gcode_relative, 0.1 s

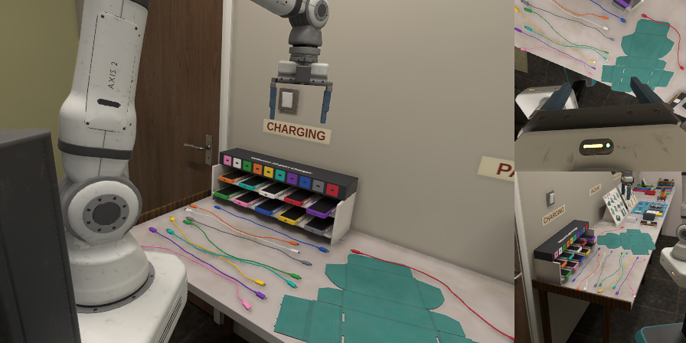R 357 -323 444, 0 0 -100, 1 -100 0, 110. Base. Camera -378 -295 537, 95 8 -31, 10 -99 7

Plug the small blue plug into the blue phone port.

M100 (base) 8.1 5.2 3.7
